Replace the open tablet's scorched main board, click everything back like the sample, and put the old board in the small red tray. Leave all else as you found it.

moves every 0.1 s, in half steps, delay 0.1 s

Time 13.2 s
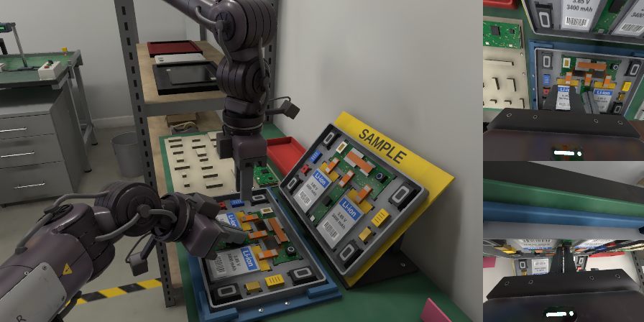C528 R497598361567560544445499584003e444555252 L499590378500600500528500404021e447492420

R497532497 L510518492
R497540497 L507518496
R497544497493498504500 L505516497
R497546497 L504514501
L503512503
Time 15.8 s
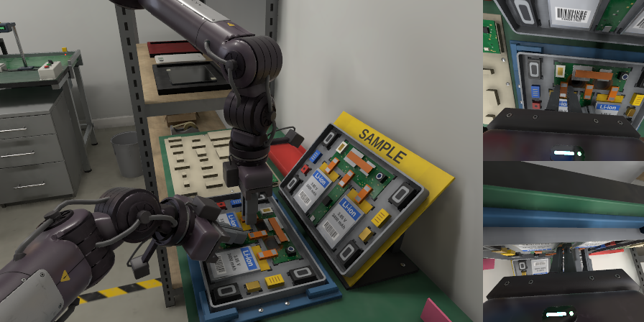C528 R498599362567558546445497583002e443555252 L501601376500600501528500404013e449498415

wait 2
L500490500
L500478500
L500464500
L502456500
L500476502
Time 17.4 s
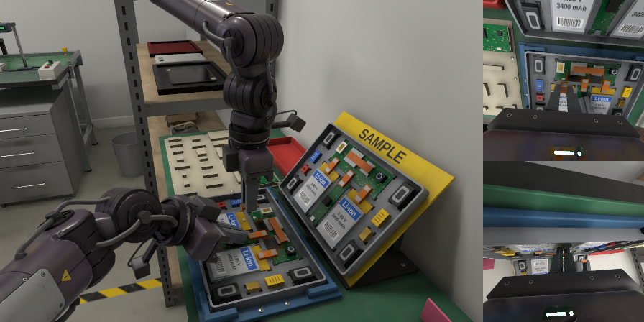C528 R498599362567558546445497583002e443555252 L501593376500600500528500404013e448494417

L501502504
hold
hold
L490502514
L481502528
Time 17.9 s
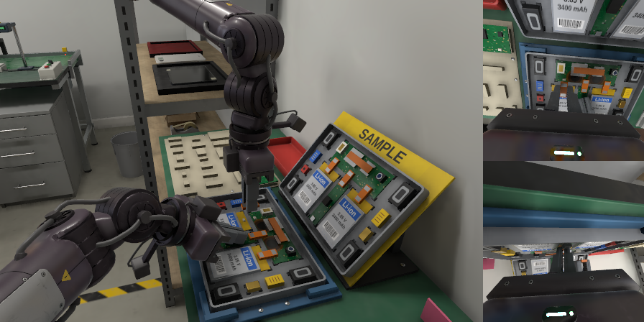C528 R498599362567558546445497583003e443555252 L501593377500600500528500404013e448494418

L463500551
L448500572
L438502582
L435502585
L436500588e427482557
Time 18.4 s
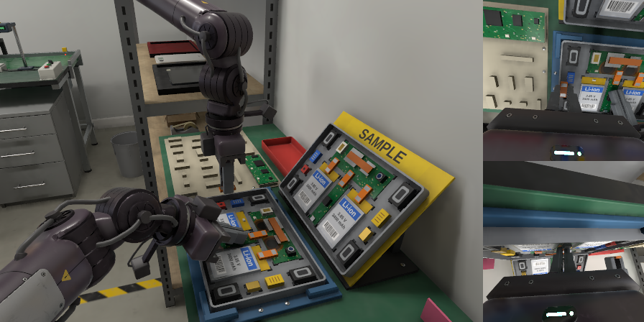C528 R498599362567558546445497583002e443555252 L486593396500600500528500404013e432492434

L436500588
L435500585
L435500585
L436504581
L441506576
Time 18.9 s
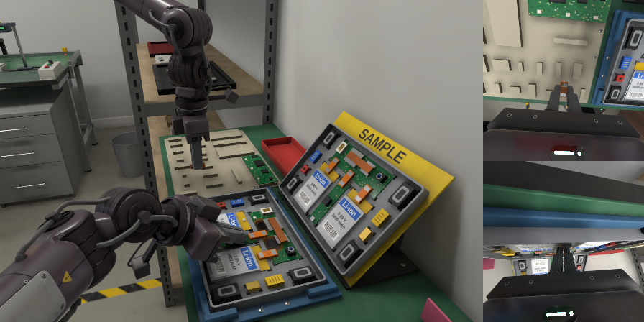C528 R498599362567558546445497583002e444556252 L469593419500600500528500404013e410489445

L451510567
L463516551
L476526531
L488532518
L498526508e504502499
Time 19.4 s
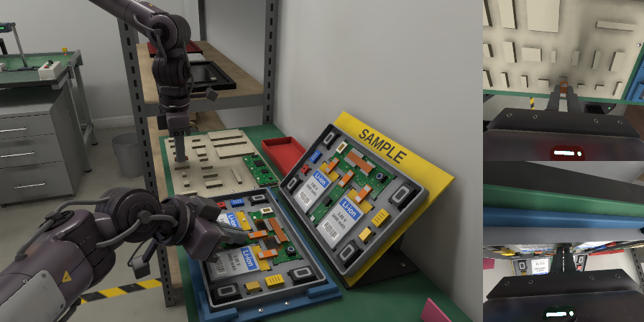C528 R498599362567558546445497583002e444556252 L459599431500600500528500404013e399491448

L502518500e511496498
L502512499e504502499
L502508500500500500510e500504500
L500506500500500500508
hold
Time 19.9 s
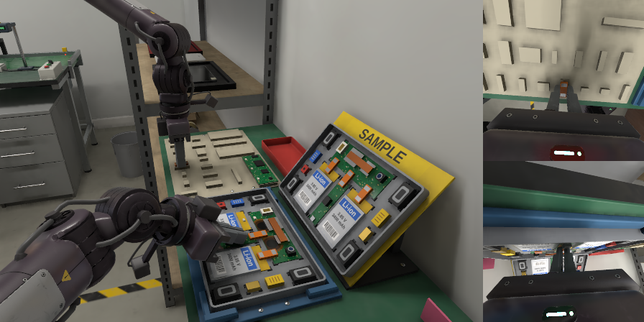C528 R498599362567558546445497584002e443556252 L459601431500600500528500404013e401491447

hold
hold
L502504499
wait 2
L502490499
L503478497
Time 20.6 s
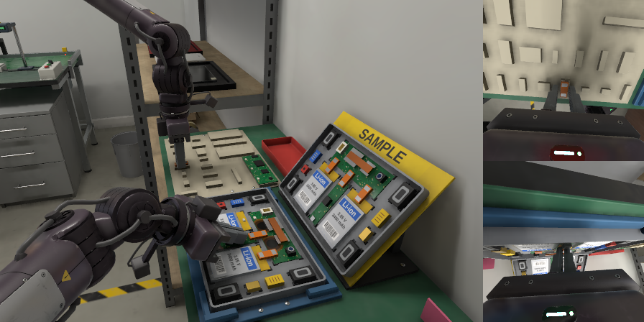C528 R498599362567558546445497584002e443556252 L459601431500600500528500404021e400490447

L511470490
L517470479
L530476462
L541484446
L553494430
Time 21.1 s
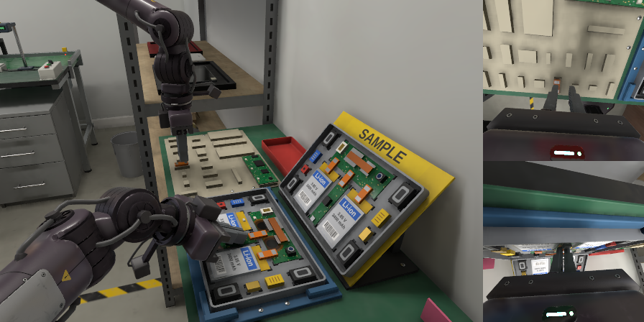C528 R498599362567558546445498584002e443556252 L464594425500600500528500404021e405489446

L562498420e582500474
L565500417
L565500417
L563502416
L565500417
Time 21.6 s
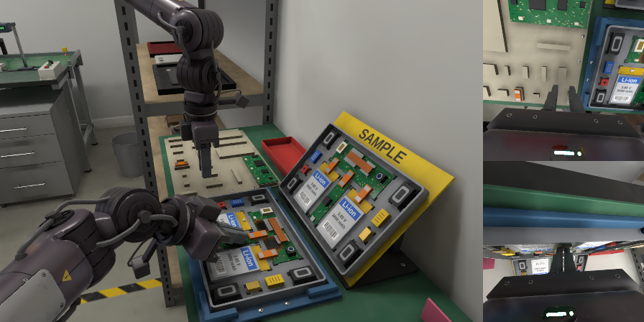C528 R498599362567558546445497584002e443556252 L481593403500600501528501404021e428491437

L563500416
L563500416
L559502417
L554500418
L542500426
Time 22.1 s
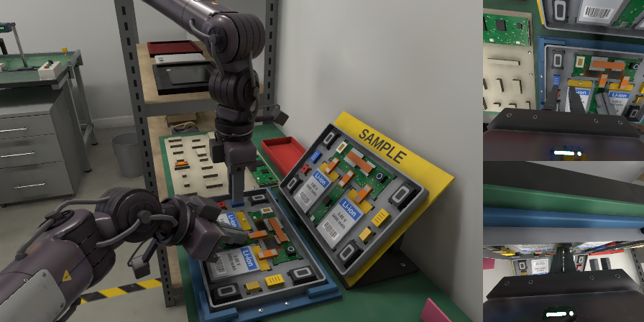C528 R498599362567558546445497584002e443556252 L497594380500600500528500404021e447495419

L534502436e538502443
L524506450
L517508463
L507512479
L503512495
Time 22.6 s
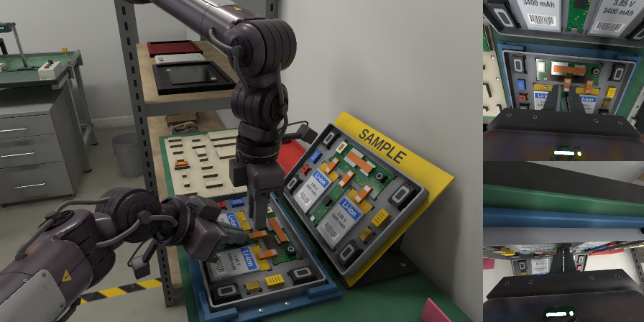C528 R498599362567558546445497583002e443556252 L505595365500600501528501404021e454496408

L500510502
hold
hold
hold
L501508502
L501518502
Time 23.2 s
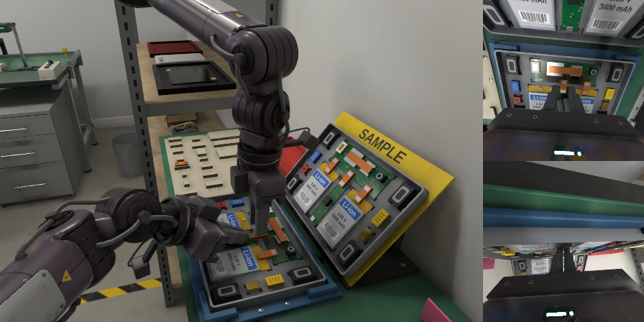C528 R498599362567558546445497583002e443556252 L505596364500600500528500404021e454497407

L500522502
L500518502
L500514502
L500508502
L500504502
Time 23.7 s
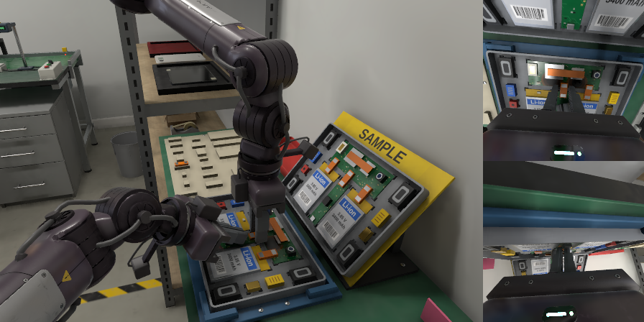C528 R498599362567558546445497583002e443556252 L505601364500600500528500404021e454499406

L500504502500500500479
hold
hold
hold
hold
hold
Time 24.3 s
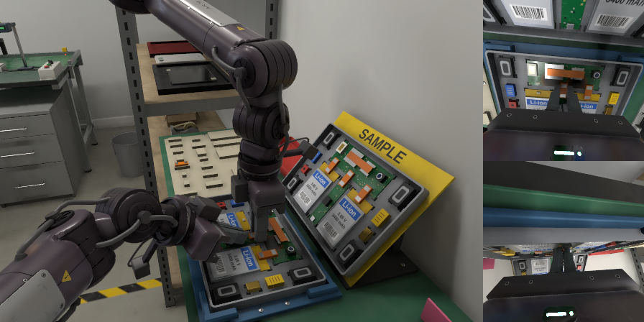C528 R498599362567558546445497583002e443556252 L505601364500600500528500404013e454499406

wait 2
L500492502
L500480502
L500468502
L500464502
L501478502
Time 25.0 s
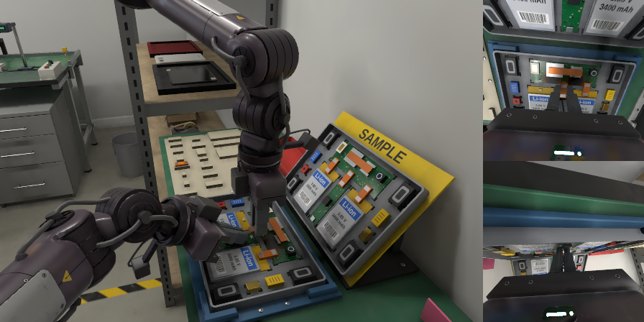C528 R498599362567558546445497583002e443556252 L505595364500600501528500404013e454497408

L505486503
L503494503
L501498502
hold
hold
L497500514
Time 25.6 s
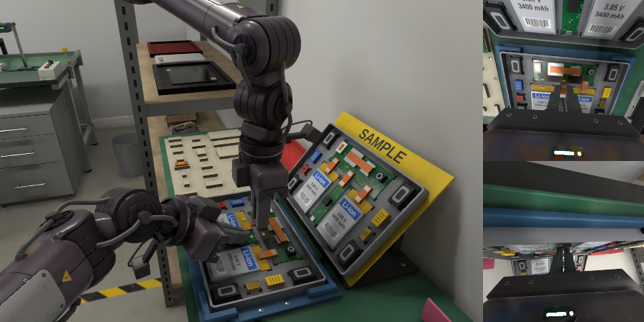C528 R498599362567558546445497583002e443556252 L506593364500600501528500404013e454495408

L489500530
L479502555
L470502573
L463500586
L458500591
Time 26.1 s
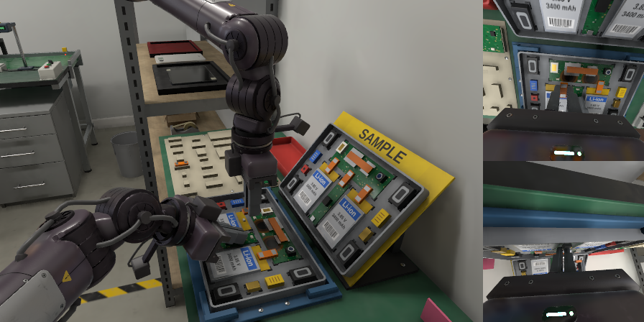C528 R498599362567558546445497583002e443556252 L500593377500600501528500404013e446494420

L456502592e446484561
L456502592
L456500590
L454500590
L455504586
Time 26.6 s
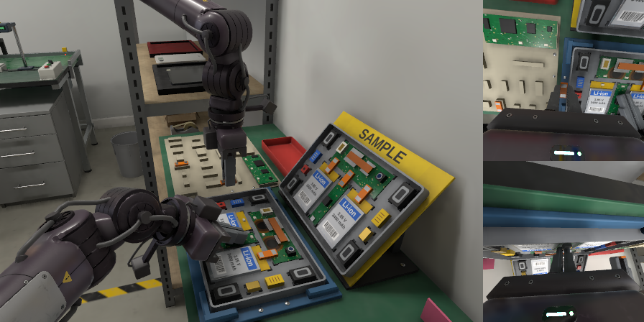C528 R498599362567558546445497583002e444557252 L488593402500600500528500404013e429491436

L461506577
L469512563
L476518548
L485526529
L494530515
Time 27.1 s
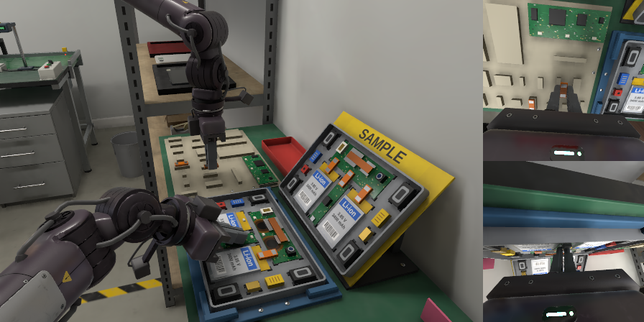C528 R498599362567558546445497583002e444556252 L479596420500600500528500404013e419491442

L499524506
L500516500
L500510498
L500508500498500500510
L502504500498500500508
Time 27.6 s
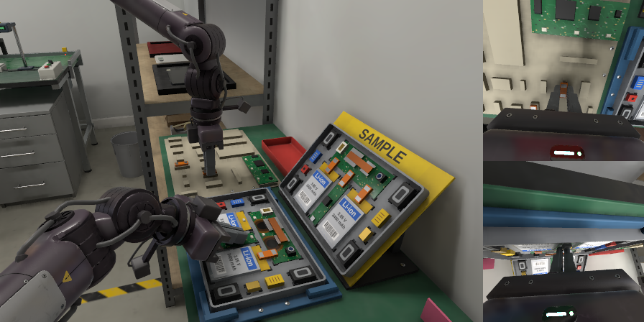C528 R498599362567558546445497583002e444556252 L479601421500600500528500404013e419493441

hold
hold
hold
hold
hold
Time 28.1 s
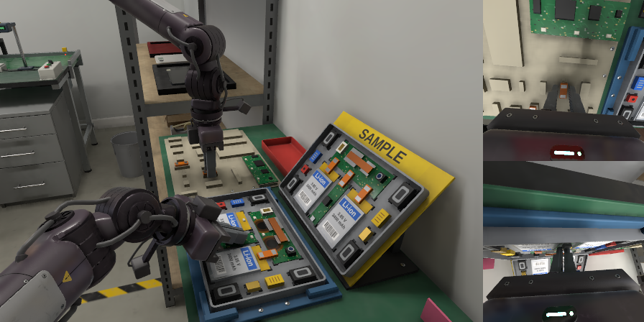C528 R498599362567558546445497583002e444556252 L479601421500600500528500404021e419493441

hold
L500488500
L500474498e500482502
L507468487
L515470473
L524478452
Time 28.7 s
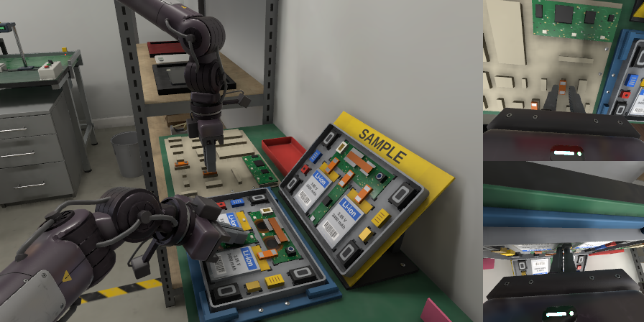C528 R498599362567558546445497583002e444556252 L480596419501600500528500404021e420490441

L534486434
L542494417
L547500406
L550500401
L548500400
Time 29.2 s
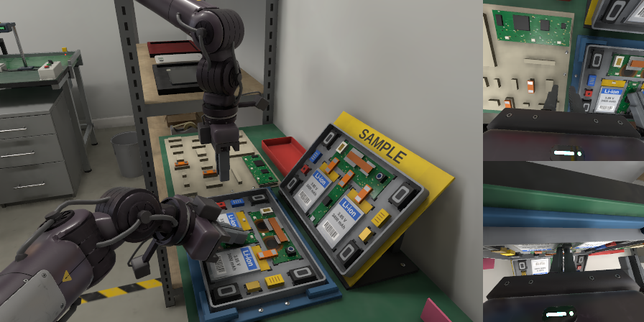C528 R498599362567558546445497584002e444556252 L490593397500600500528500404021e436492431

L546500402
L546500402e564506427
L542502401
L537502404
L530502415
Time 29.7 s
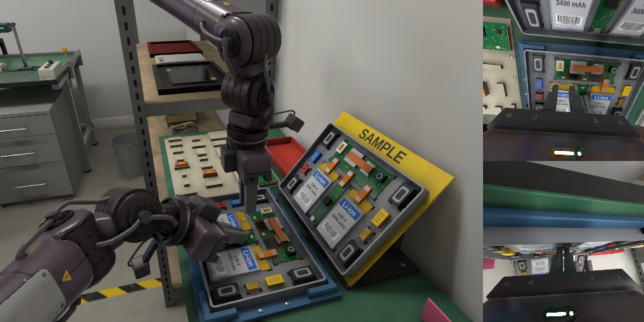C528 R498599362567558546445497584002e443556252 L502593370500600500528500404021e452495411

L528502426
L522506441
L514508458500500500500
L507510479
L503512495
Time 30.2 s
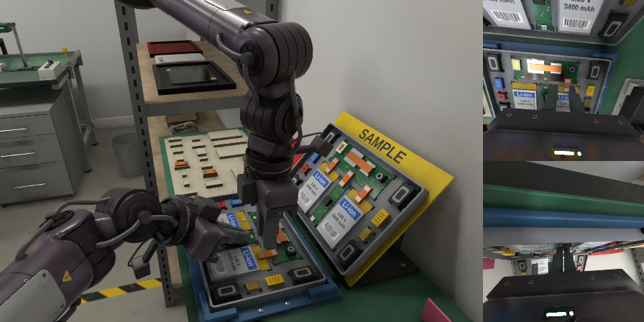C528 R498599362567558546445497583003e443556252 L508595353500600500528500404021e458497398

L501508502
hold
hold
L500510502
L500520502
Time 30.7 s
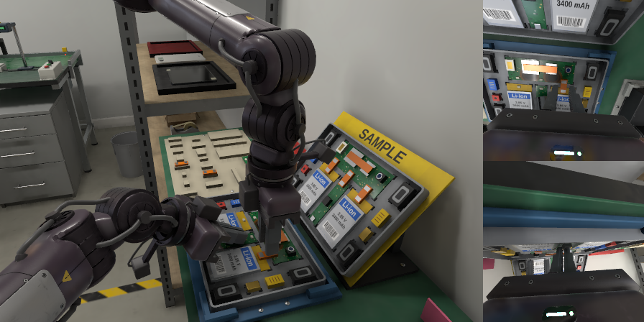C528 R498599362567558546445497583002e443556252 L508596352500600500528500404021e458498397

L500522502
L500518502
L500512502
L500508502
hold
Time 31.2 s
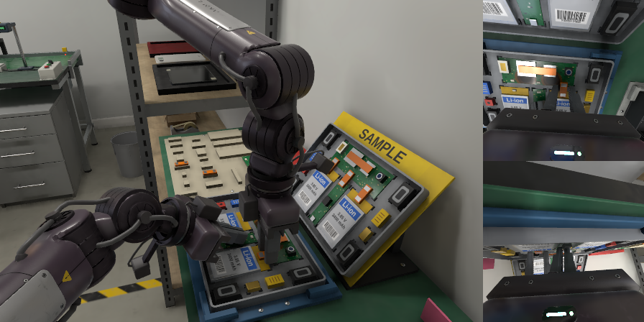C528 R498599362567558546445497583002e443556252 L508601352500600500528500404021e458501396

hold
L500502502500500500479
hold
hold
hold
hold
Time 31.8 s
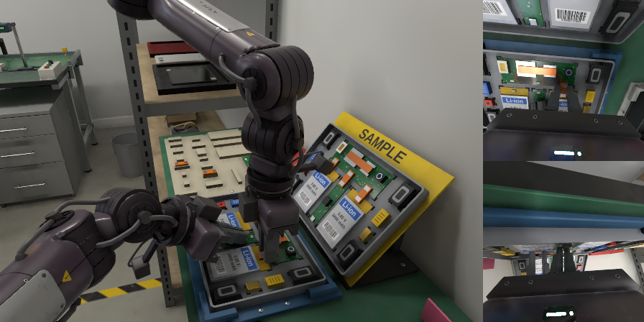C528 R498599362567558546445497583002e443556252 L508601352500600500528500404013e458501396

hold
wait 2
L500490502
L500478502
L500466502
L499464504
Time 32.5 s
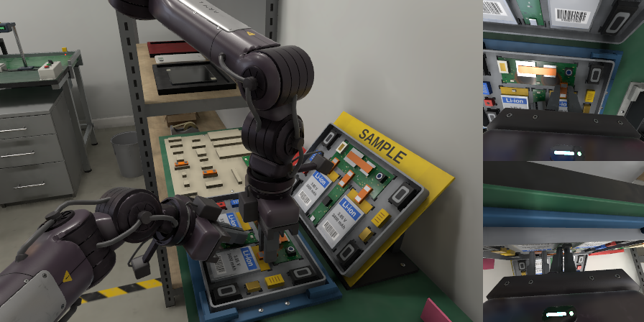C528 R498599362567558546445497583002e443556252 L508598352500600500528500404013e458499397

L501478502
L501486502
hold
hold
hold
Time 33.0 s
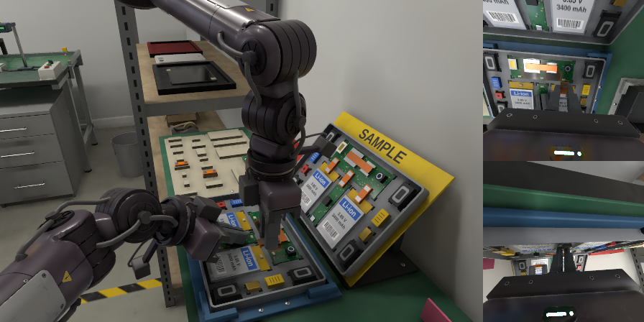C528 R498599362567558546445497583002e443556252 L508593352500600500528500404013e458497398

L494500517
L488500534
L479500561
L472500584
L462502590
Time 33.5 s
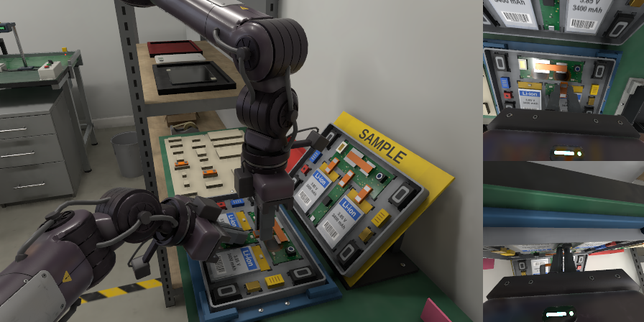C528 R498599362567558546445497583002e443556252 L505593362501600500528500404013e453496409

L455502586e456486572
L451500579
L445500569
L436502563
L430502560
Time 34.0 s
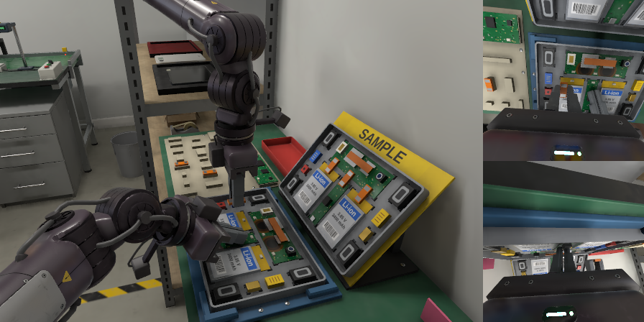C528 R498599362567558546445497583002e443556252 L491593383500600500528500404013e439493428

L426502561
L422504560
L432510552
L447516541
L467526525
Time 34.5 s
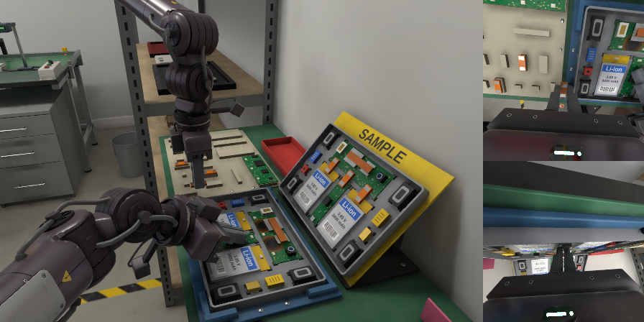C528 R498599362567558546445497583002e443556252 L472595398501600500528500404013e421492441

L483532512
L494526507e502502499
L500518502e505504497
L500512500e505504497
L500508500500500500510
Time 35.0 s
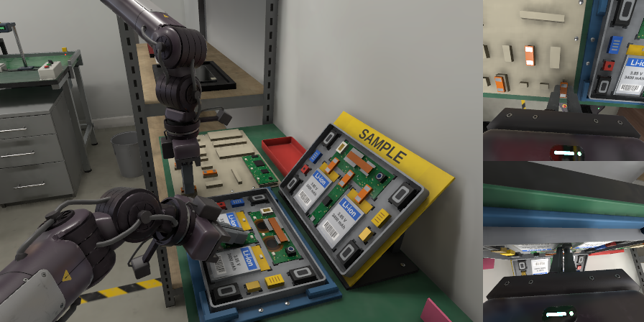C528 R498599362567558546445497583002e443556252 L468601401500600500528500404013e420494441

L502504500500498500508
hold
hold
hold
hold
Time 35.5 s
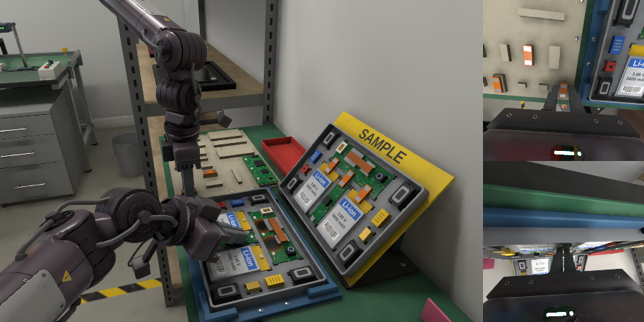C528 R498599362567558546445497583002e443556252 L469602401500600500529500404021e420494441

hold
hold
R492528492 L500486500
R492514492 L502472500
R491504494 L512466493
R491496494 L525468483
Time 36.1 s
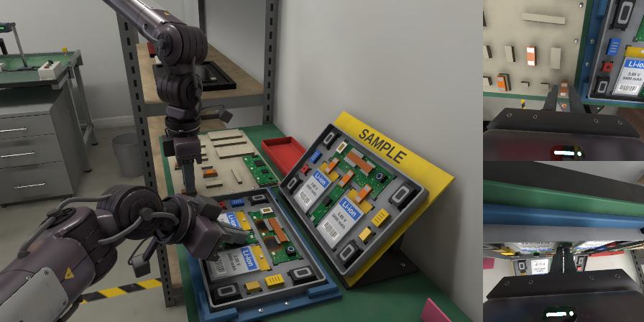C528 R498599362566560545445499583003e444556252 L470597401500600500529500404021e420492441

R495482495 L543476473
R501474496 L562484465
R518476502 L578492455
R529488507 L590498451
R527508506 L589500453
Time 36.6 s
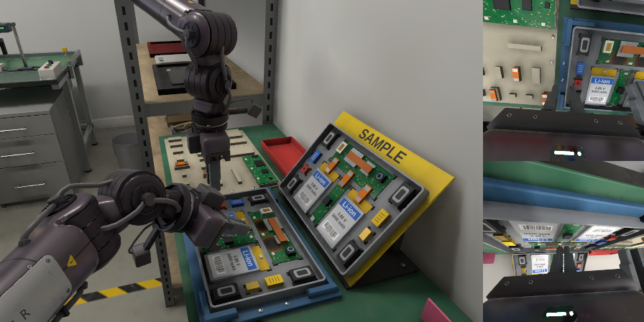C528 R501594362566562544445500583003e445556253 L488593391500600500529500404021e436493431

R516524504 L580498455
R504524501 L568498454
R498516500 L559498452
R497514497e503498503 L551500448
R497520495 L546500443
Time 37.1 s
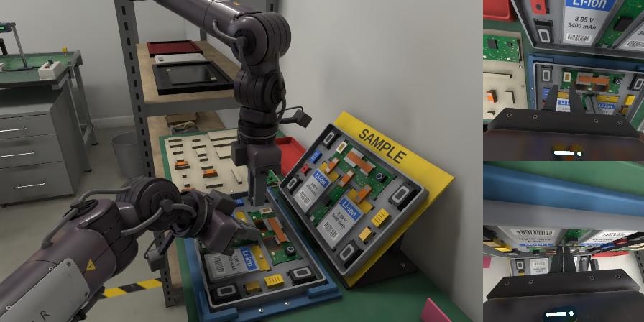C528 R503598363566561544445499583003e445556254 L507593378500600500529500404021e450495414

R499528496 L539500437
R497538495 L532500434
R493544494 L527502430
R494550492 L524504434
L519506445
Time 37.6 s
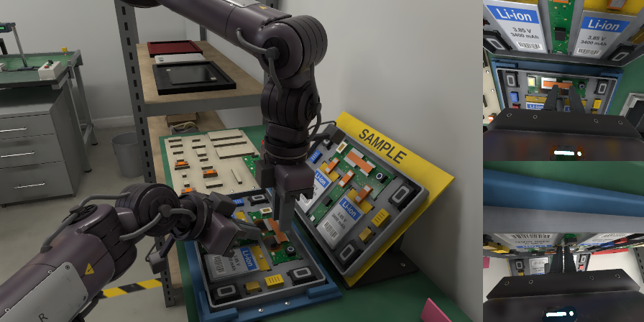C528 R504599364568557546445498583003e445556255 L516593360500600500529500404021e459497396

L516508459
L509510478
L502512492
L500508500
hold
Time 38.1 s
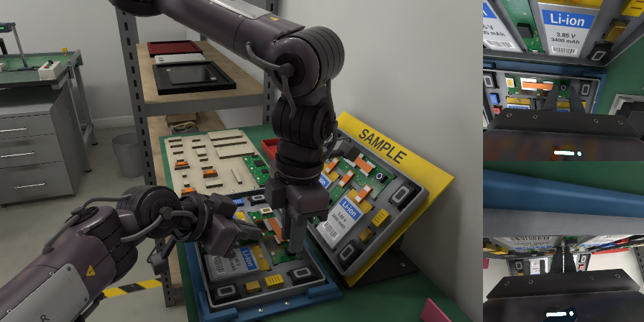C528 R504599364568557547445498583003e445556255 L518596353500600500529500404021e460499389

hold
hold
L500508502
L500518502
L500520502
L500516500
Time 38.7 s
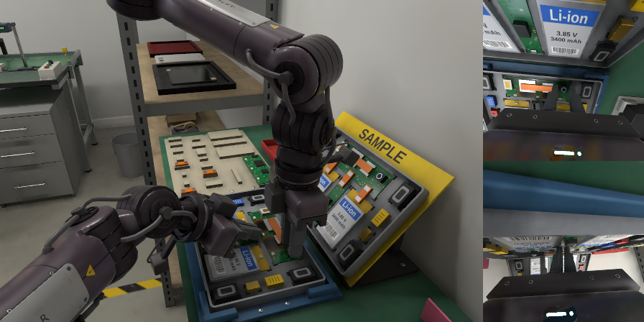C528 R504599364568557547445498583003e445556255 L518599354500600500529500404021e460501388

L500512500
hold
hold
L500500500500502500479
hold
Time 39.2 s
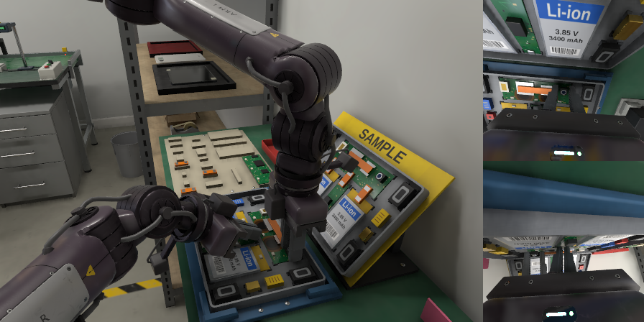C528 R504599364568557547445498583003e445556255 L518601354500600500528500404021e460502387

L500500502
hold
hold
hold
hold
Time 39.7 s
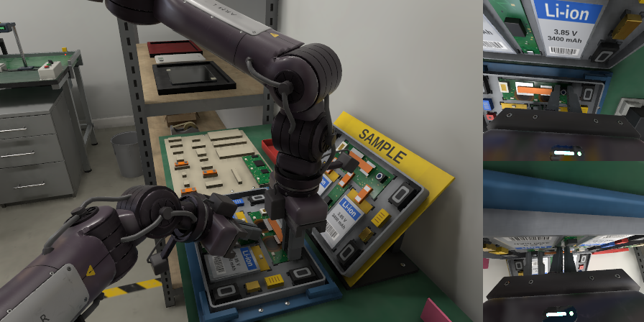C528 R504599364568557547445498583003e445556255 L518601353500600500528500404013e460502387

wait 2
L500490502
L500478502
L500468502
L498472501
L500478502
L500486500
